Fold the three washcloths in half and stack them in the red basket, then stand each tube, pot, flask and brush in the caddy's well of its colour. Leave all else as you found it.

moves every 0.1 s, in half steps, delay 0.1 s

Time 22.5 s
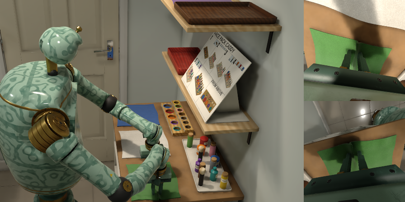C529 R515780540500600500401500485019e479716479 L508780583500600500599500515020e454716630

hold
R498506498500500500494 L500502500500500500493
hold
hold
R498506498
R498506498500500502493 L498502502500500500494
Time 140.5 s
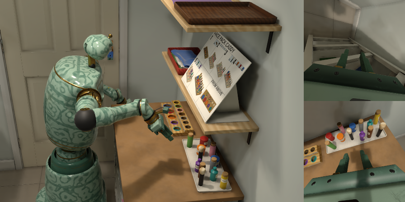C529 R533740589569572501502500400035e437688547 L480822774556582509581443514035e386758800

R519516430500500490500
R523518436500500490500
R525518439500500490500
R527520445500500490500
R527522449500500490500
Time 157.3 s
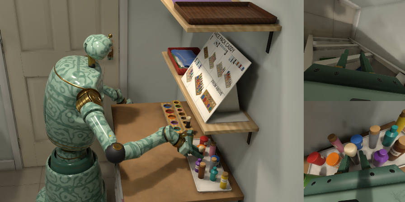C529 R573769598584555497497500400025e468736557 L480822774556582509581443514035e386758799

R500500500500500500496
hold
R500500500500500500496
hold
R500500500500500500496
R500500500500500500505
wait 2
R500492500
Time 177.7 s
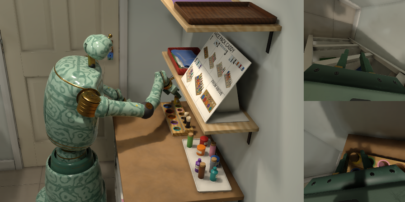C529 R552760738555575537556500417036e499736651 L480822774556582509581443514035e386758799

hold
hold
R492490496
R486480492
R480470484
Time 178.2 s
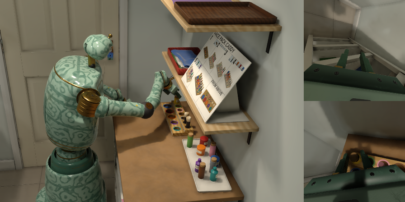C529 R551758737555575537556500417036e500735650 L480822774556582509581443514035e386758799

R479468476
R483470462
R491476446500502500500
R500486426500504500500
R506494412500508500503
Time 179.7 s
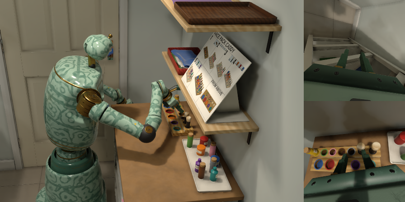C529 R552752676563575521531500405042e500742600 L480822774556582509581443513035e386758800

R508508398500520502500
R508506398500518502500
R508508402498516502500
R508508408498512500500
R506510418498508500500
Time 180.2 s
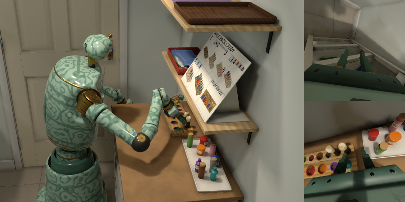C529 R554755650565575511516500401042e492742581 L480822774556582509581443513035e386758800

R506510428500506500500
R505510440500506500500
R505508450
R503506460
R501506470
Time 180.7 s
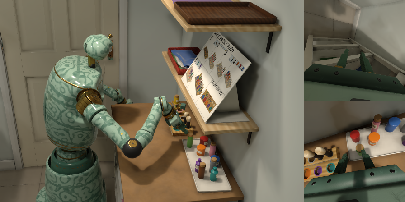C529 R555757634565575508511500401042e484740571 L480822774556582509581443513035e386758800

R500502484
R500500494
hold
hold
R508510502
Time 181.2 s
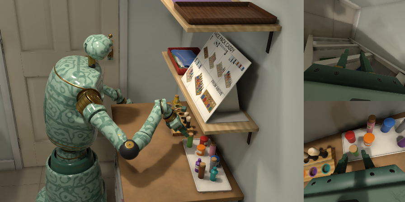C529 R555758630565575507511500401042e482740569 L480822774556582509581443513035e386758799

R520522504
R526530505
R526530505
R522524502
R516516502
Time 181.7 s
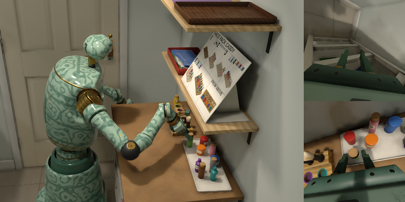C529 R562765631565576507511500401042e484744572 L480822774556582509581443514035e386758799

R508508502
hold
hold
R498500498500502500480
hold
hold
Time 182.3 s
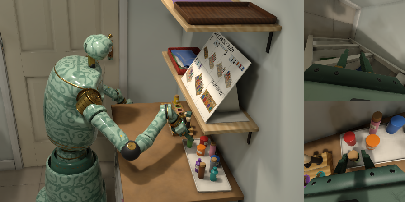C529 R563766632565575507510500401029e484744573 L480822774556582509581443514035e386758799

hold
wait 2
R500492500500500500490
R498482502
R496472504500498500500
R492468510
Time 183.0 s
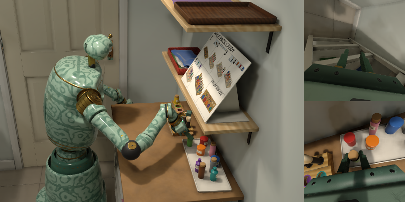C529 R562763632565575507511500401029e485743573 L480822774556582509581443514035e386758799

R482470520500498500500e510496508
R471472531500498500500e512500514
R463474543500496500500
R461478555500494500500
R465486569500494500500
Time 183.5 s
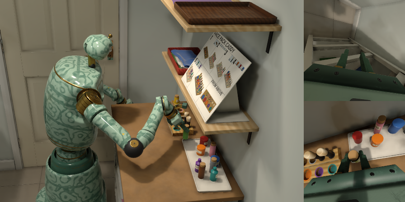C529 R555756641565575509514500401029e488742577 L480822774556582509581443513035e386758799

R472492581500492502500
R480494590500492502500
R484496592500492500500
R484498592502492500500
R486498592502494500500
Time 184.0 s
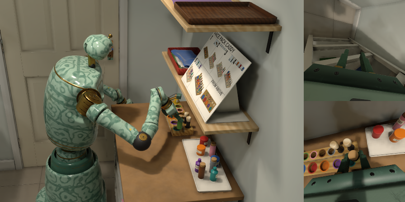C529 R550755664564576513520500402029e497743593 L480822774556582509581443514035e386758799

R486498592500494500500e524508579
R486498594500492500500
R486498592502492500500
R486498592502494498500
R486498592500494498500
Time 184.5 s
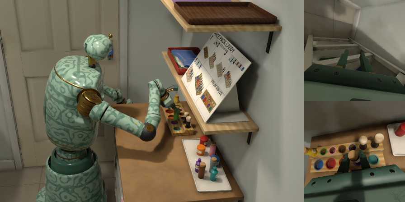C529 R547755689563576517526500403029e503743614 L480822774556582509581443513035e386758799

R488498592500494500500
R488498592
R488498590502498500500
R492498584
R500498576
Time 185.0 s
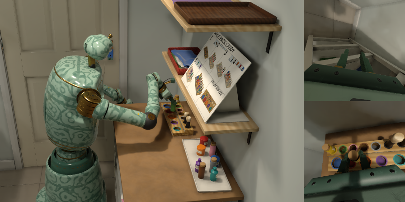C529 R544755713562576519529500404029e503739636 L480822774556582509581443514035e386758799

R515500562
R527500549
R533502533
R534502523502498498500
R530502513
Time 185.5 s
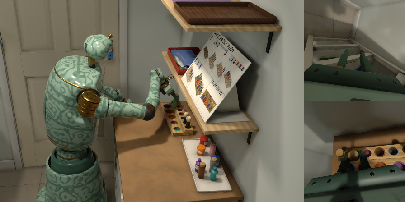C529 R551756725563576519529500404028e501735647 L480822774556582509581443514035e386758799

R522500506
R512500500
R504498498500500500500
hold
hold
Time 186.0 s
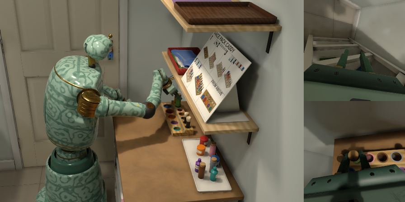C529 R554756726563576519529500404028e501734648 L480822774556582509581443514035e386758800

R500500498
R500502498
R500504498
R500504498
R500506498
R498508500
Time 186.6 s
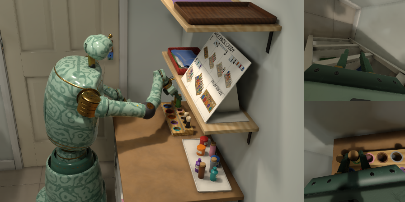C529 R554757725563576519529500404028e501734647 L480822774556582509581443514035e386758800

R498508500
R498506500
hold
hold
hold
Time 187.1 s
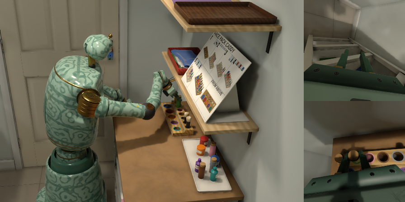C529 R554759725563576519529500404028e501735647 L480822774556582509581443514035e386758800

R500504500
R500510500
R498516500
R498516500
R500514500
R500512498
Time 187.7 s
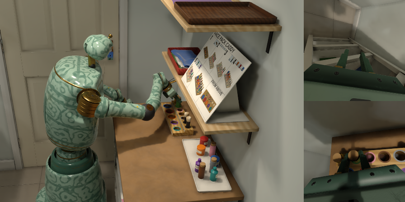C529 R554762726563575519529500404028e501737647 L480822774556582509581443514035e386758800

R498510498
R498506500
hold
R498500500
hold
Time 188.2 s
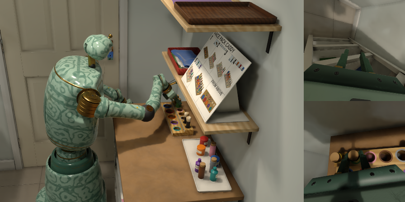C529 R554765725563576519529500404028e500738647 L480822774556582509581443514035e386758800

hold
R500498500500500500510
R500498500500500500507
hold
hold
hold
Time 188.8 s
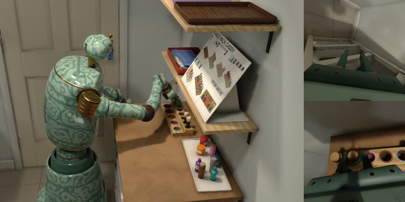C529 R554765725563576519529500404035e500738647 L480822774556582509581443514035e386758800

hold
R492490498
R482480494
R474470489
R472464483
R473460467
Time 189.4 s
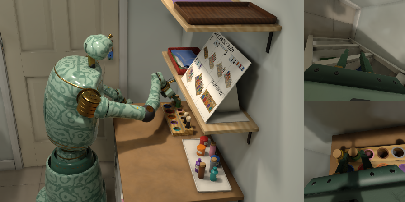C529 R550759724563575520530500404035e501737645 L480822774556582509581443514035e386758800

R475460447500502500500
R484466428500506500500
R490472412500508500503e507514438
R500482402498510500500
R508490396498512500500
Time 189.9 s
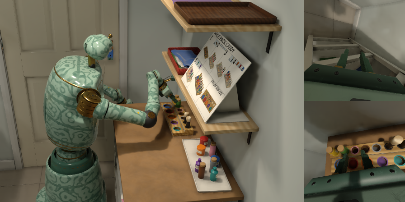C529 R545751705564575517525501403038e503740630 L480822774556582509581443513035e386758799

R518496396498516500500
R526496399500518498500
R530498399500520498500
R532498397498520500503
R532498399498520500500
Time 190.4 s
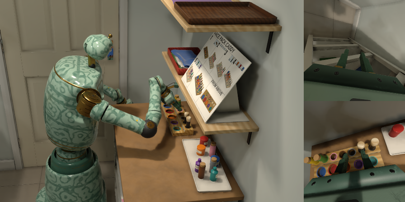C529 R552750678567574507510500400040e503741610 L480822774556582509581443514035e386758799

R532500401500520498500e485504436
R532500401500520498500e483506440
R530502399498520498500
R530502399498520498500
R532502401500520498500
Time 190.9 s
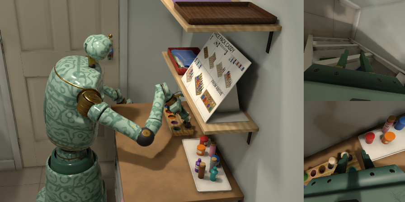C529 R560750651568573495492500400041e498741593 L480822774556582509581443514035e386758800

R534504403500518498500
R538506405498516498500
R540508409498514498500
R544510415500510500500
R546514427500506500500
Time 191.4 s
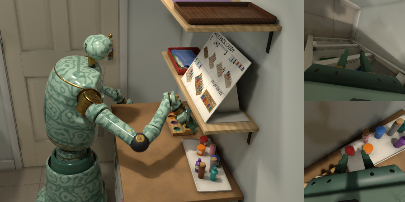C529 R570753627567573486479500402041e493740582 L480822774556582509581443513035e386758800

R543518441500506498500
R539520455
R535518463
R529514473
R520510482
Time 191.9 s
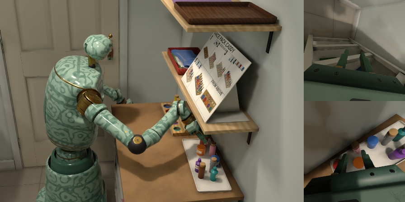C529 R580757615567572484476500403041e491740579 L480822774556582509581443513035e386758800

R510506492
hold
hold
hold
hold
R510508498
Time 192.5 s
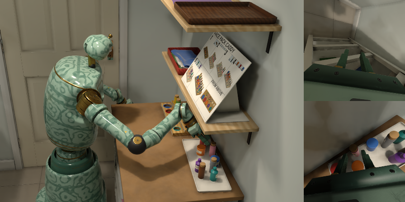C529 R582758614567572484476500403041e491740579 L480822774556582509581443513035e386758800

R522520496
R528528495
R528528495
R524524495
R516516496
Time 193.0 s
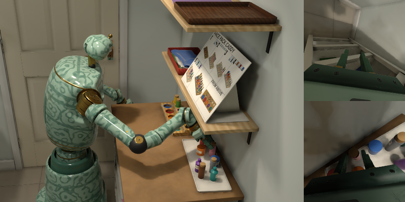C529 R589765612567572484476500403041e493741583 L480822774556582509581443514035e386758800

R508508498
hold
hold
R498498500500502500480
hold
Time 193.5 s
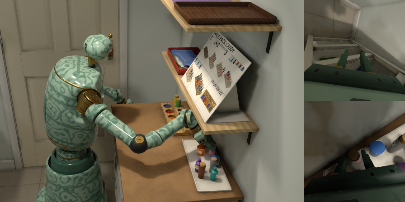C529 R590766612567572484476500403040e493742583 L480822774556582509581443513035e386758800

hold
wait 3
R500492500500500500490
R498484498
R494478492500498500500
R488480484
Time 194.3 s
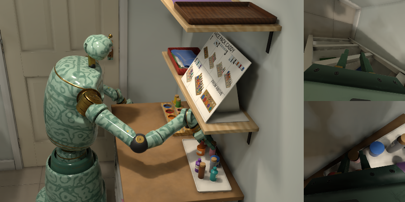C529 R589764612567572483476500403029e493741583 L480822774556582509581443514035e386758800

R481484472500498500500
R469490461500496500500
R455490461500494500500
R443490467500494500500
R428488478500492500500
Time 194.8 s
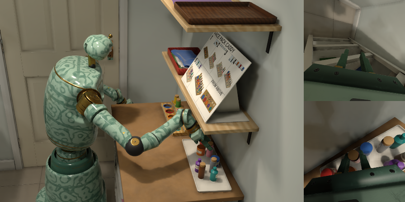C529 R581761604568572486479500402029e485739571 L480822774556582509581443513035e386758800

R418488490500488500500
R412486502500482502500
R416486516500480502500
R431486543500480502500
R447484567500482500500
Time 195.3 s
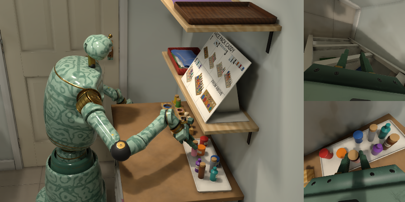C529 R561758604570572495493500400028e472734558 L480822774556582509581443513035e386758800

R460486583500484500500
R468490589500486500500
R476494592502488502500
R482496592502488500500
R484496592500488500500
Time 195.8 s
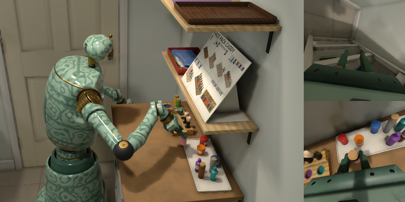C529 R552755626569572504506500400029e480738566 L480822774556582509581443513035e386758799

R486496592500488500500
R486498592500490500500
R488498592502490500500
R488498592502490500500
R486498592500492500500e536516575
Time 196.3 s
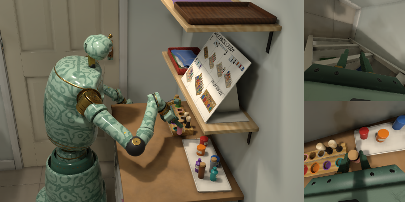C529 R549755651568572511516500401029e492742582 L480822774556582509581443513035e386758799

R488498592500492500500e534514579
R488498592500492500500
R490498590502492500500
R490496590502492500500
R490498592500490500500
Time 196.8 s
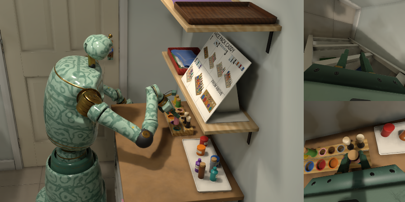C529 R546755675567572516522500403029e500744603 L480822774556582509581443514035e386758799

R492498592500490498500
R496498592502492498500
R498496588502494500500
R504496582
R510498574e501494570
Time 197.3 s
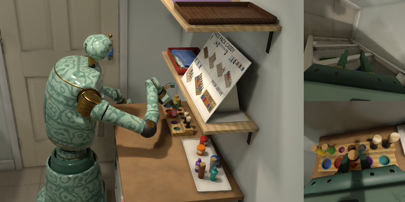C529 R546755699566572520529500404028e503742623 L480822774556582509581443514035e386758799

R519500560
R527500547
R533500533
R534502521
R528502511
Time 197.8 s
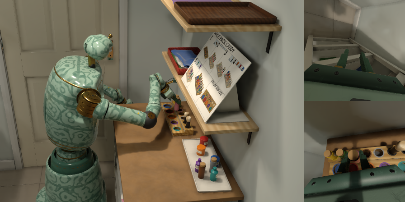C529 R552755712566572520529500404028e503739635 L480822774556582509581443514035e386758799

R520502506
R512500502
hold
R500498498500498500500
hold
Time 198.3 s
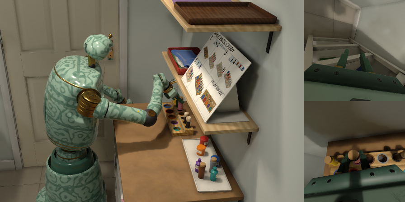C529 R556756714566572520529500404028e503738636 L480822774556582509581443514035e386758799

R500498498500500500500
hold
R498502500
R498504500
R498506500
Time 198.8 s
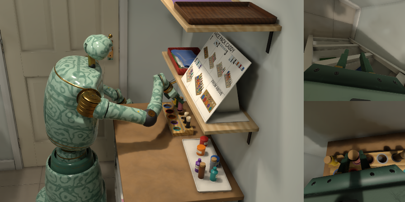C529 R556756714566572521529500404028e503738635 L480822774556582509581443514035e386758800

R498508498
R498510498
R500508500
R500508500
R498506500
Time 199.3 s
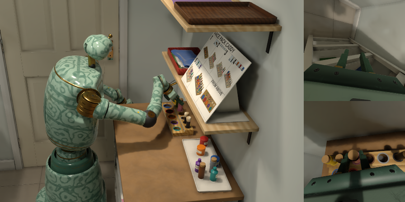C529 R556759714566572521529500404028e503739635 L480822774556582509581443514035e386758800

R498504498
hold
hold
hold
R500504500
R500510500
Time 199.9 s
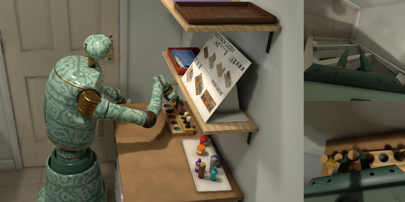C529 R556760714566572521529500404028e503740635 L480822774556582509581443514035e386758800

R498514500
R498514500
R498514500
R500514500
R500512500
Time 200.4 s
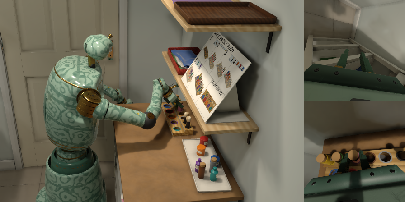C529 R556764714566572521529500404028e502742635 L480822774556582509581443514035e386758799

R498508500
hold
hold
hold
R500500498500500500510
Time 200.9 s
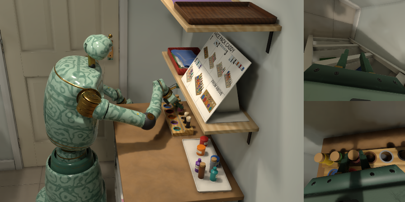C529 R556765714566572521530500404028e502742634 L480822774556582509581443513035e386758799

R500500498500500500507
hold
hold
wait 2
R490490498
R482478496
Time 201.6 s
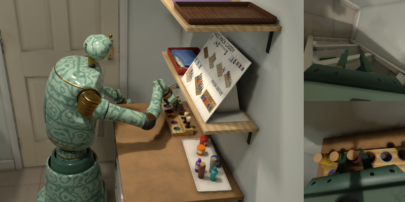C529 R556765713566572520529500404035e502742634 L480822774556582509581443514035e386758800

R474470489
R470466479
R473470459500502500500
R479476438500506500503
R488484418500510502500
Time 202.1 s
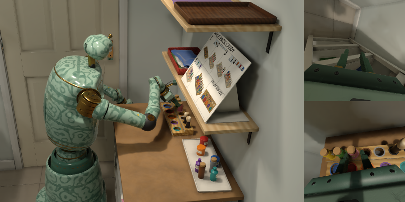C529 R549758707567572520529500404036e503743627 L480822774556582509581443514035e386758800

R496490404498516502500
R502494396498520502500
R506498392498522502500
R510498390500526502500
R512500390498532502500
